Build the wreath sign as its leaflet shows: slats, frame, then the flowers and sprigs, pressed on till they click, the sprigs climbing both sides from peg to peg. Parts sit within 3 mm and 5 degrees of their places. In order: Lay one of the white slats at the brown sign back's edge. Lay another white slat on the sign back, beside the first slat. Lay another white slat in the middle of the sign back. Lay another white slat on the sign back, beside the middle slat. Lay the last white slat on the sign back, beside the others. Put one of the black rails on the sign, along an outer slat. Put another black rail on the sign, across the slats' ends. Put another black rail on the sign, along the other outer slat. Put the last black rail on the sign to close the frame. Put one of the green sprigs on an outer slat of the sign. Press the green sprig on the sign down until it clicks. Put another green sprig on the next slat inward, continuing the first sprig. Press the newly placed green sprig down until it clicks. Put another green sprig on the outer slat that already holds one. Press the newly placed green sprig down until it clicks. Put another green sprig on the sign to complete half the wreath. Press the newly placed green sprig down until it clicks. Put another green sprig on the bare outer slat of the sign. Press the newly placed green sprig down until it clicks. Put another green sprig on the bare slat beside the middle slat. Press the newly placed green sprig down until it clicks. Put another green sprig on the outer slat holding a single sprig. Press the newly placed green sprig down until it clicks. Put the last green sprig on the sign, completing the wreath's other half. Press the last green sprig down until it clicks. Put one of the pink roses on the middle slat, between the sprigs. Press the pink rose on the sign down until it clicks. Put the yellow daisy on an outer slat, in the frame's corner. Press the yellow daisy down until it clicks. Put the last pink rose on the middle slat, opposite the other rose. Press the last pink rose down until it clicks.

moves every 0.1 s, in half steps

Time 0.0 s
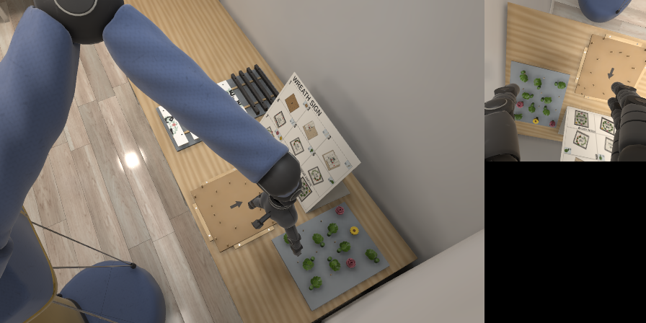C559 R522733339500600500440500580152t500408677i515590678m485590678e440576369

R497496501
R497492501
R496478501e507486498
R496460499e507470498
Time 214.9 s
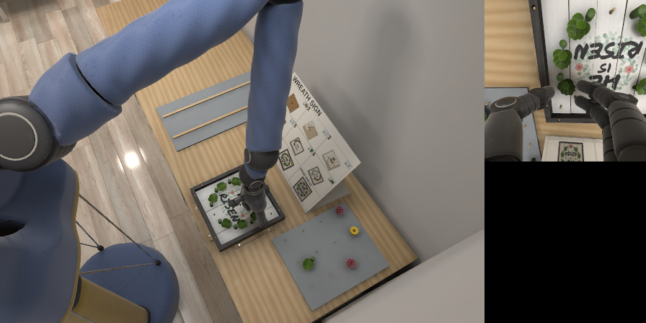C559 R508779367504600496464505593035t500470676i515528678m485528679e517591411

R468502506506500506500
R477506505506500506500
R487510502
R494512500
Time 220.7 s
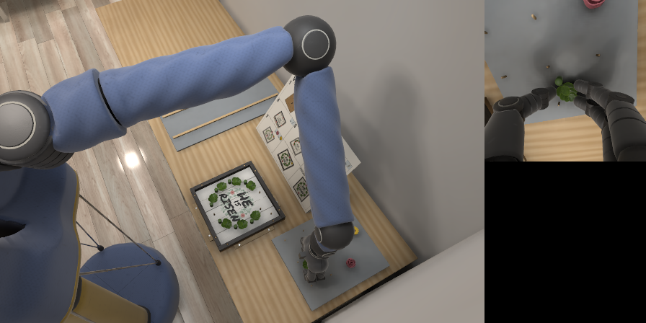C559 R551787325499600503517503402029t500474677i515524678m485526678e530621395

R498494499
R498492499
R499488497t500505498
R498480499
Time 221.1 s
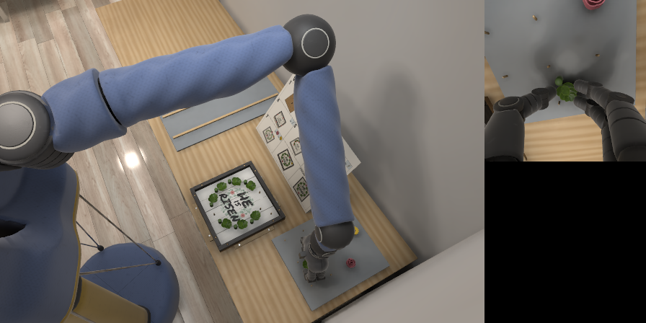C559 R551786325500600503517503402029t500474677i515524678m485526678e530621395

R495462502500504500500
R490452509500512500500i500495499
R477460528499536502500
R466476549499562502500t500506499m500495499e485464531
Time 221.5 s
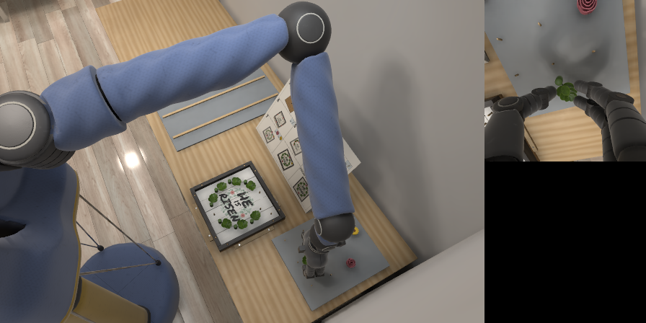C559 R549779328500600503505503400029t500474676i515524678m485526678e527617402

R456490563499578502500t500506498e483458530
R453496566499582502500i500495498e483458524
R451498565499584502500
R454496564497584501500
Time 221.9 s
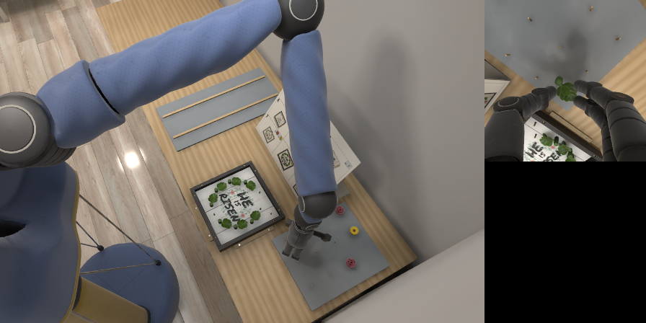C559 R540778342500600503449503414028t500474676i515523678m485526678e523608408

R453498566497584501500
R451498567500584500500
R453496566500584500500
R451498565497584501500
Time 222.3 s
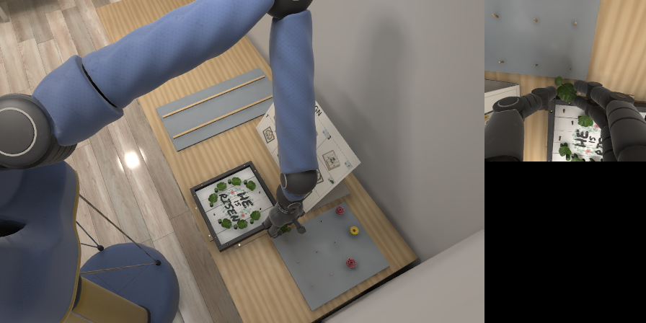C559 R530778356502600502409502459028t500474676i515523678m485526678e518599413

R453498566497584501500
R453498566500582500500
R455496562501580498500e489470500
R458496559500576500500
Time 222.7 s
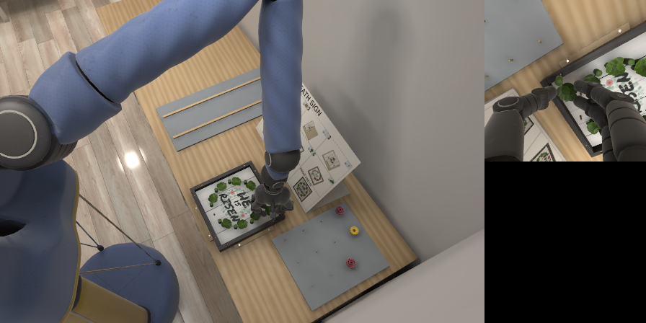C559 R521778370503600500402503518028t500474676i515523678m485526678e514591416

R463496551500566500500
R470500542500554500500
R477510528500536500500
R486516516500522500500
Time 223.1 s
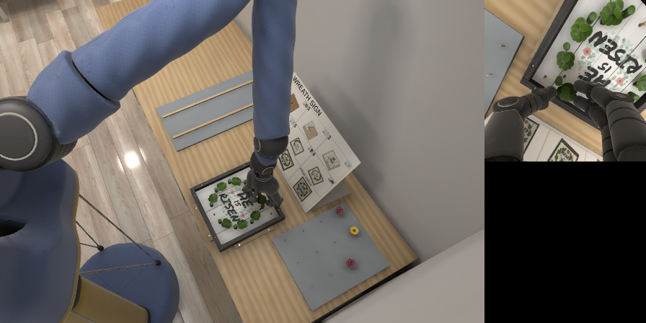C559 R515778380503600499416503555028t500474676i515523678m485526678e513588416

R494512506
hold
hold
R497496497
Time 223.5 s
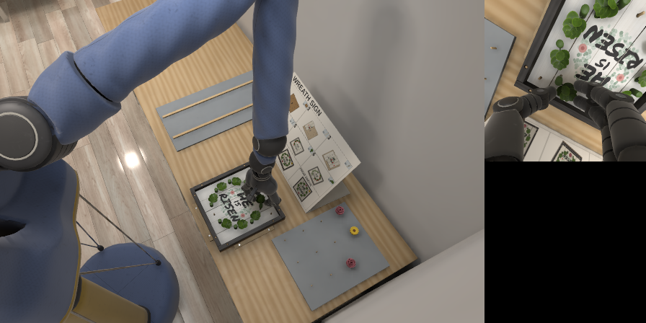C559 R514780381503600499419503558028t500474676i515523678m485526678e514589416

hold
hold
R499500497503502497500
R497502497508502494500
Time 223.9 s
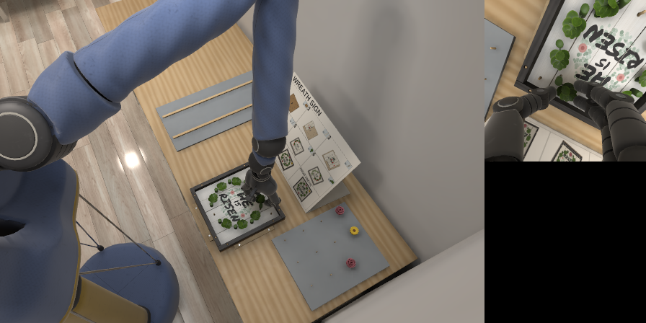C559 R514781381504600500419503559028t500474676i515523678m485526678e514589416

R497504497
R497506497
R498506499
R498504499
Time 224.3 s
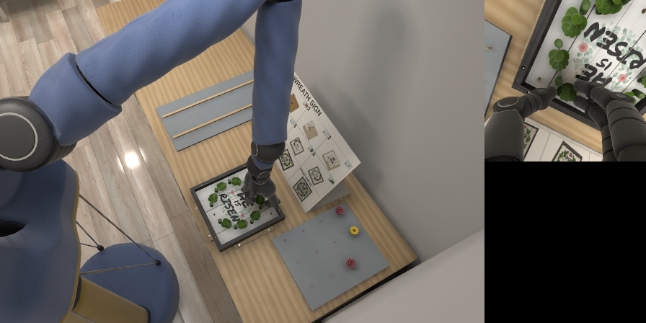C559 R514782380505600502419502559028t500474676i515523678m485526678e516591414

R498502499
R497502497
hold
R499498497
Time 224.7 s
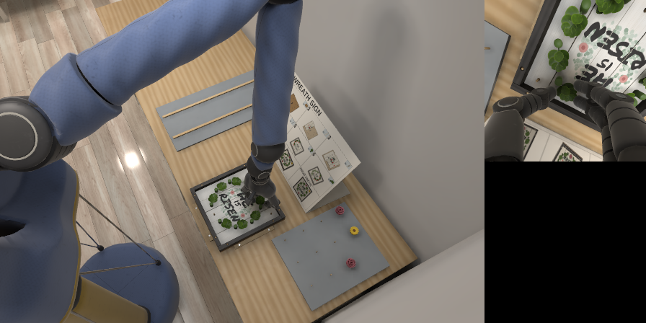C559 R514783380505600502419502559028t500474676i515523678m485526678e516592413

hold
hold
R498500499
hold
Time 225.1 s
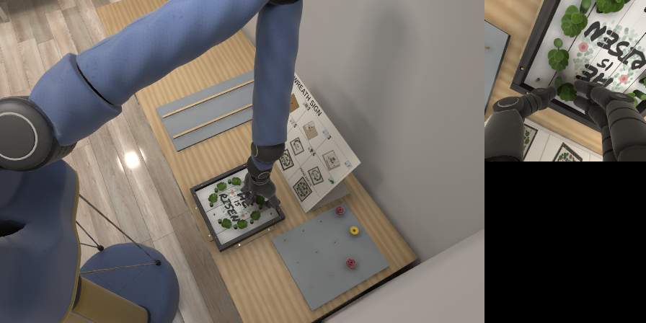C559 R514783381505600502419502559028t500474676i515523678m485526678e516592413

R499502497
hold
R499500497
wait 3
Rt500503499i500498499m500497499
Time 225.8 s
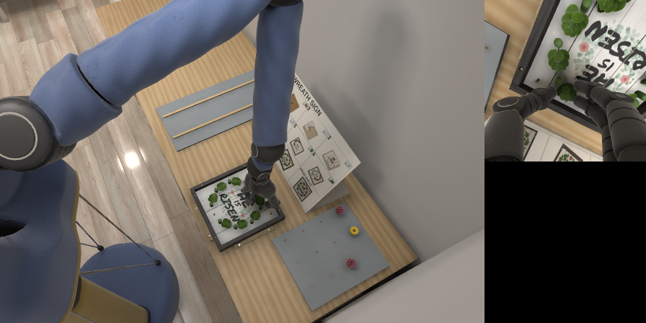C559 R514784380505600502419502559028t500474676i515523678m485526678e517593413

Rt500501500i500499500m500499500
Rt500498500i500501500m500502500
Rt500498500i500503500m500503500
hold
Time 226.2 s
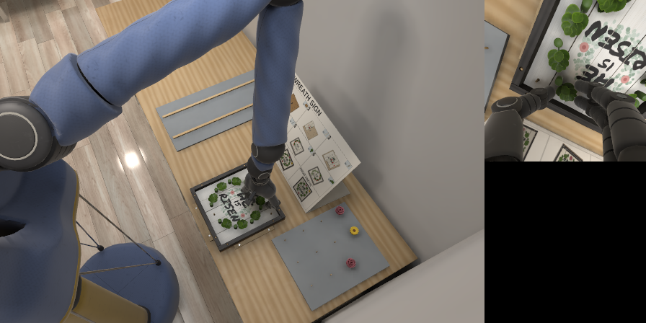C559 R514784380505600502419502559033t500472677i515525678m485528678e517593413

Rt500499500
R498492499i500502500
R498484499
R497476497
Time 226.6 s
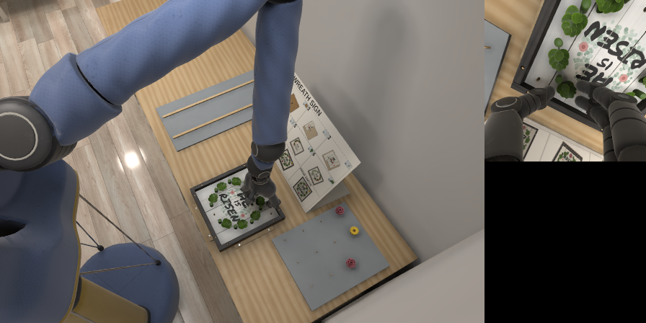C559 R514782381505600502419503559035t500471677i515527678m485529678e516592413

R497474497m500499500
R497480497
hold
R501496498
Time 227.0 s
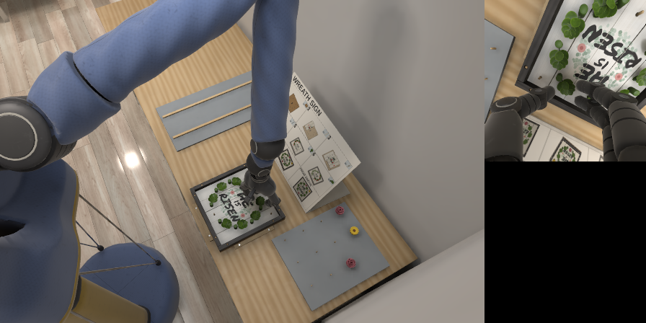C559 R514779380505600502419502559034t500471677i515528678m485528678e514589415

hold
hold
R481496493499500504500
R467498491497500508500
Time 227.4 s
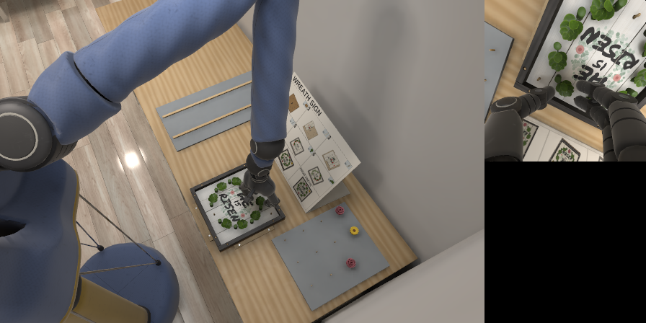C559 R512779380503600502419501559034t500471677i515528678m485528678e514589415

R467502491495500507500e507512492
R477508492
R487512495499500502500
R495512496
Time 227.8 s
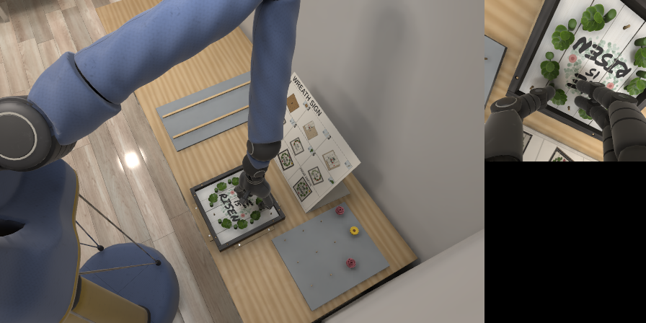C559 R508781379501600500419501559034t500472676i515528678m485528678e515590414

R497512497
R496516499t500499501
R496516499501500503500t500498501
Rt500497502
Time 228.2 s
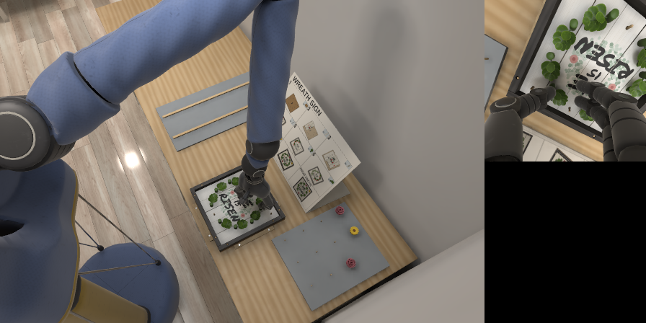C559 R508782379502600499419502559033t500472675i515528678m485528678e515591414

hold
hold
R501490496t500494503i500502500m500502500
R512470489502498505500
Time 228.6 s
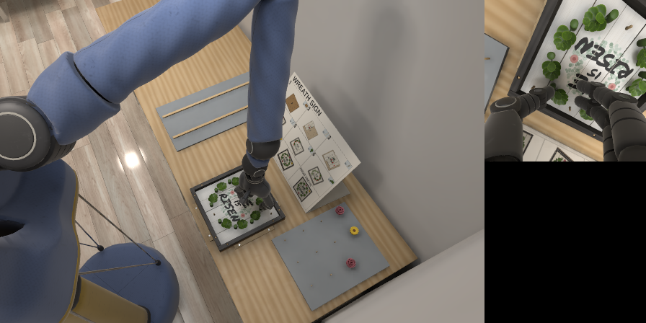C559 R509781378501600499419502559037t500469677i515529678m485528678e515591415

R544470467503490503500t500497501
R578480443502480501500t500501499
R598494427502476501500
R605496425502476501500
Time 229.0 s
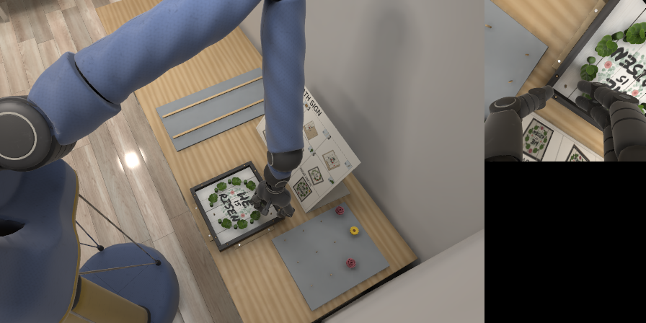C559 R526778367500600500412500547039t500469677i515530678m485530678e516590413

R605498425502476501500
R607498426500476500500
R605498425501476498500
R605496425501476498500
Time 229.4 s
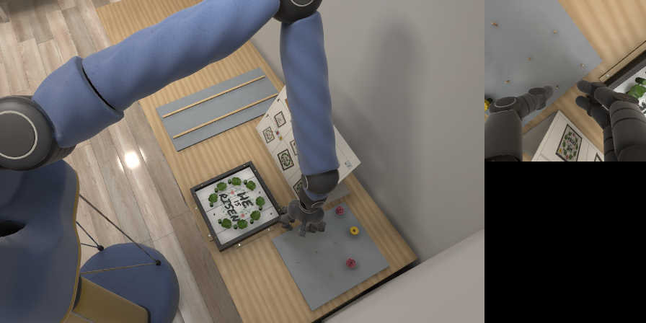C559 R548778352499600500405499531038t500469677i515530678m485530678e521598407

R603496424501476498500
R605496425501476498500
R603498426501478498500
R598498429501478498500
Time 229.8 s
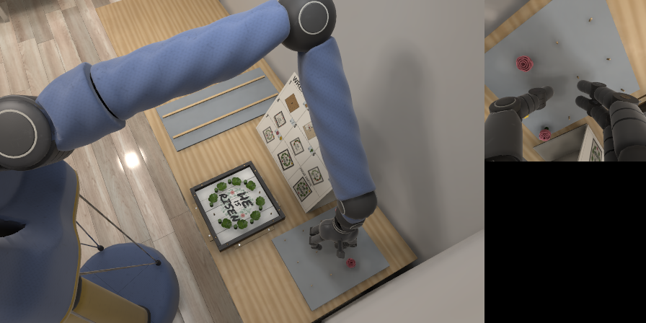C559 R571778336499600500401499514038t500469677i515530678m485530678e527607397

R587500435501482498500
R574500446501488498500
R557502459501494496500
R540502470
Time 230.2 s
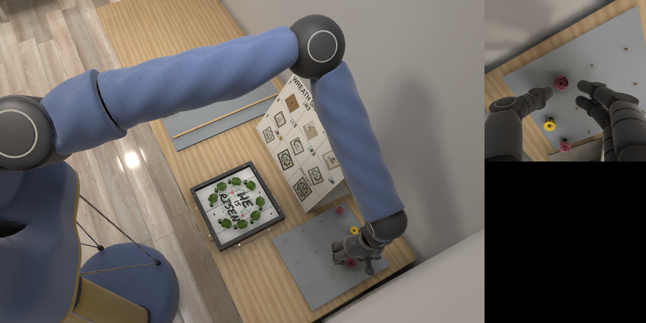C559 R585778326499600500400499506038t500469677i515530678m485530678e531615387

R521500484
hold
hold
hold
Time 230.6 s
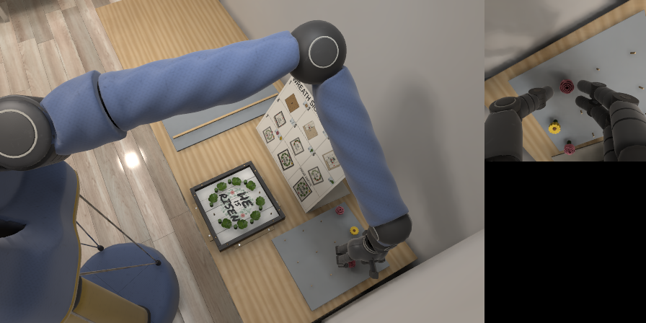C559 R587778325500600500400500506038t500469677i515530678m485530678e532617385

hold
hold
R498498499
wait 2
R498514499
R499528497
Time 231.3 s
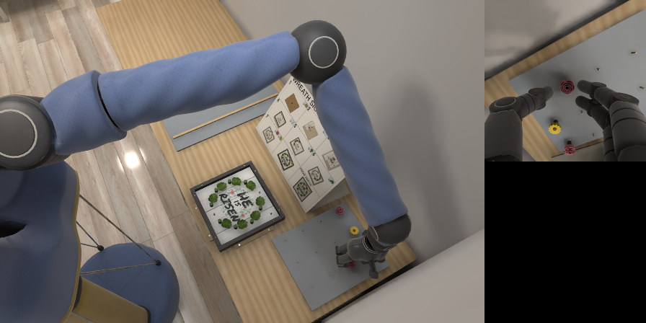C559 R587780325500600500400500506038t500469677i515530678m485530678e532617385

R499532497
R499524497
R496512499
hold
